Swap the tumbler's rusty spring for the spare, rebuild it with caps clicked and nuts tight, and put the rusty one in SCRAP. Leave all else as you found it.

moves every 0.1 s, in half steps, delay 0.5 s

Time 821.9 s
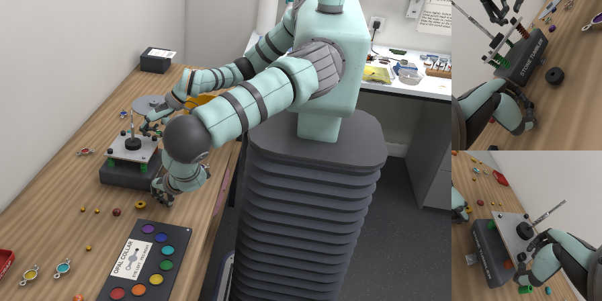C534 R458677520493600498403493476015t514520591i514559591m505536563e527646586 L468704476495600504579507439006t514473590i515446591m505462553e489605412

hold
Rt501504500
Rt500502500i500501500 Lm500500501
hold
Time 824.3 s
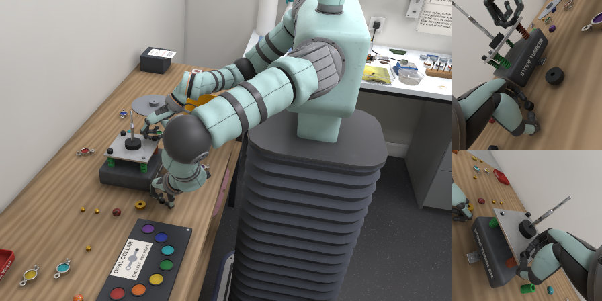C534 R458679520493600498403493476003t515530590i515555591m505536562e528646586 L468704476495600504579507439014t514479590i514441591m505464562e489605412

Rm500500497 L502480500e496484502
Rt503521484 L502486500e496488504
Ri505477483m500500498
hold
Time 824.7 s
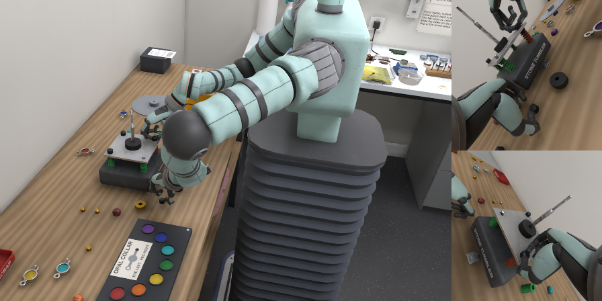C534 R458679520494600498403493476002t515531589i515554591m505536558e528646586 L467699476495600504579507439014t514479590i514441591m505464562e488602411

hold
Rm500501499
hold
R502496500
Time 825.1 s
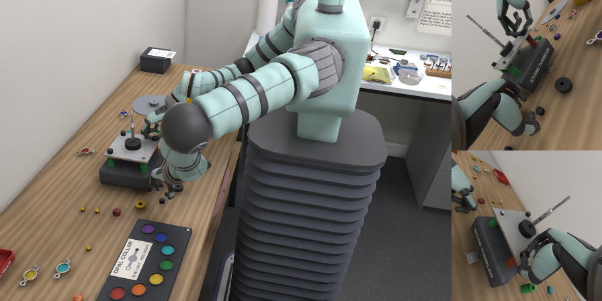C534 R458678520494600498403493476002t515531590i515554591m505536555e528646586 L468695476495600504579507439014t514479590i514441591m505464562e488598410

R502492500
R502488500
R504484500
R504482500
R504478500
R504488500
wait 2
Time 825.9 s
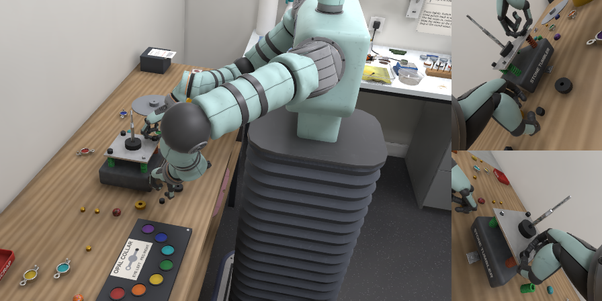C534 R458678520494600498403494476002t515531590i515553592m505537553e528646586 L467695476495600504579507439014t514479590i514441591m505464562e488598410

hold
hold
R506488502t503518486i504481486 L500472504500502500500
R512480507t502515490i503484490m500501499 L494444506500504500500
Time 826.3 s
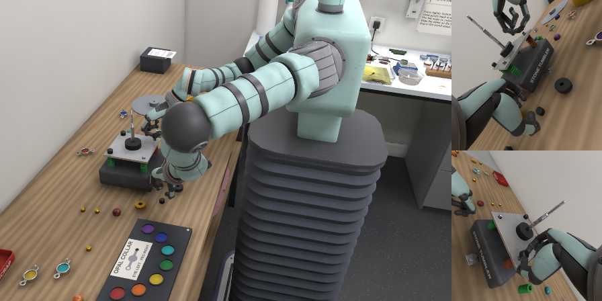C534 R459676519493600498403493476002t515531590i515553591m505537553e527646586 L468695476495600504579507439014t514479590i514441591m505464562e488598410

R529486516t502511492i503487492 L479426514500506500500e490436505
R548500526500502500500t501510494i502489494 L460418527500508500500e483426519
R564526535500504500500t501508495i499490495 L439426538500508500500e477432534
R569550539500504500500t501507495i497492495 L424440547500508500500e472442550
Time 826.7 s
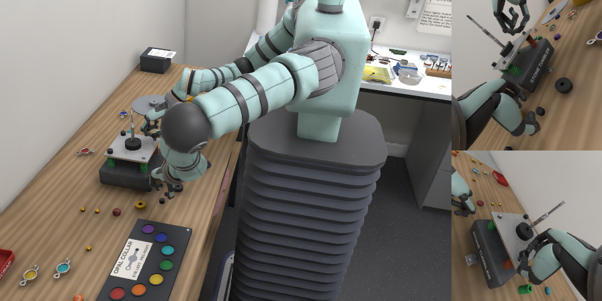C534 R458676519493600498403493476002t515531590i515553591m505537553e527646586 L467695476495600504579507439014t514479590i514441591m505464562e488598410

R562572533t502507496i500492496e559518538 L416458552500508500500e467456566
R548584524500504500500i501493497e550512528 L412472552500508502500e468472574
R529582514t501507497i501494497 L414484548500506502500
R512570507t501509497i501492497 L425492545500506500500
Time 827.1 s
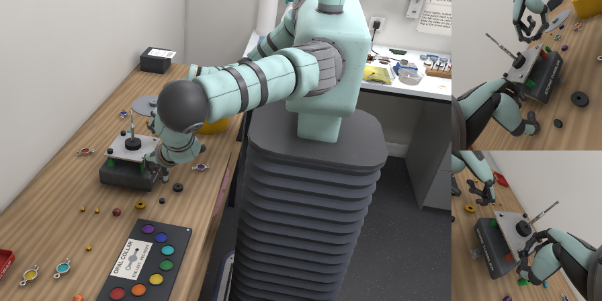C534 R464674522493600498403493477003t515530589i519552591m505538552e532648589 L462680479495600505576507436014t514479590i514441591m505464562e486585411

R504550502 L445496534
R504532500 L462498521500502502500
R504518498 L477498512
R502510498 L487498509500502502500
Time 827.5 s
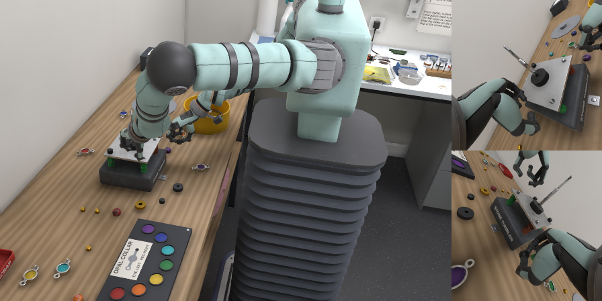C534 R477689530493600498402493479004t515529589i515552590m505538552e545652597 L444671490495600505572507431014t514479590i514441591m505464562e479575424

hold
L502498502
hold
L502498500
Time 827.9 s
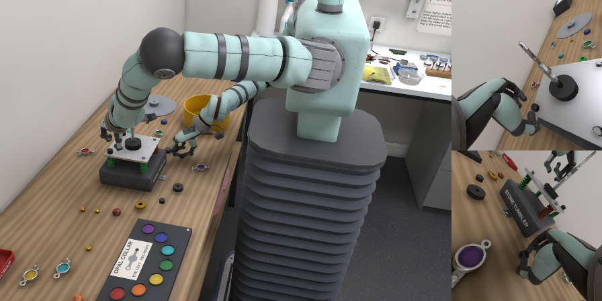C534 R478702531493600499402493480003t516530590i515552591m505538552e548654596 L430671498496600505570506429014t514479590i514441591m505464562e475575437

R502498500t500508496
hold
hold
hold
hold
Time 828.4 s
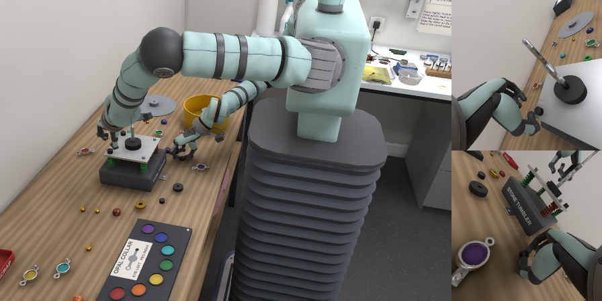C534 R479704530493600498402493480003t516530590i515553591m505538552e548654596 L428671499495600505569507428014t514479590i514441591m505464562e475575439

Rt501504498i501496498 L504512500
Rt501500500i500499500 L506526500
Rt500499500i500501500 L504526500
Rt500498500i500502500 L502520500
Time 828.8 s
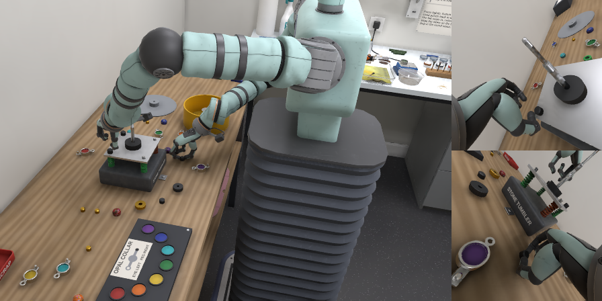C534 R479704530493600498402493480003t515530590i515553591m505538552e548654596 L428671499495600505569507428014t514479590i514441591m505464562e475575439

Ri500502500 L502514500
Rt500497500i500502500 L502508500
Rt499493501i499505500m500499504 L502504500
Ri499503500m500499505
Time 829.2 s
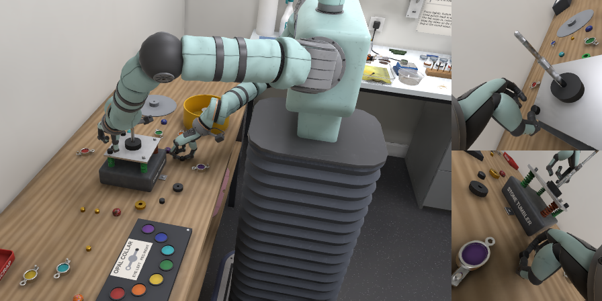C534 R479704530493600498402493480004t515529590i515553591m505538552e548654596 L428674499495600505569507428014t514479590i514441591m505464562e475578439

Rt499496500m500500505
Rt499498500m500500505 Lt500498500i500502500
Rm500500504 Lt501495500i501504500
Rt500499500m500499504
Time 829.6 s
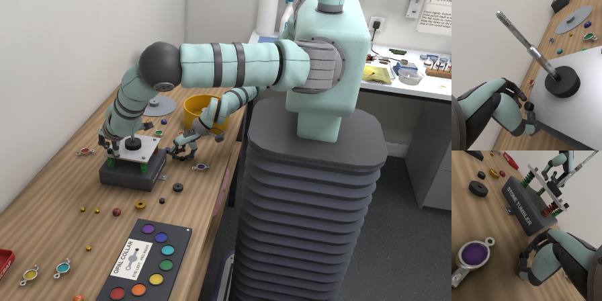C534 R478704530493600498402493480008t515527590i515556591m505538552e548654596 L428678499495600505569507428014t514479590i514441591m505464562e475582439

Li500504500
Li500504500
Lt500499500i500504500
Lt500498500i501504500
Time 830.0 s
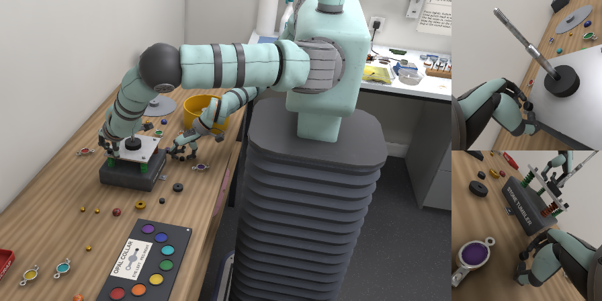C534 R479704530493600498402493480015t514521591i514559592m505538558e548654596 L428679499495600505569507428014t514479590i514441591m505464562e475583439

Lt500498500i500499500
Lt500499500
Lt501492496i502510495m500500499
Lt502482489i504520488m500500497
Lt503476483i505524482
